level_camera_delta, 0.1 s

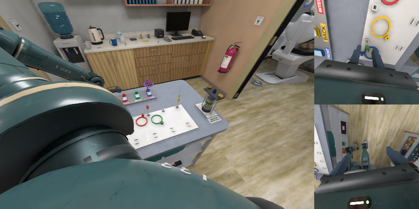R 388 187 -23, 0 100 0, 69 0 -72, 110. L -261 441 381, 1 100 -1, 34 -1 -94, 33. Base. Head 46 44. Camera 545, 0 69 72, 100 0 0

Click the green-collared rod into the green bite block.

R500500500 L500514499 B500500500
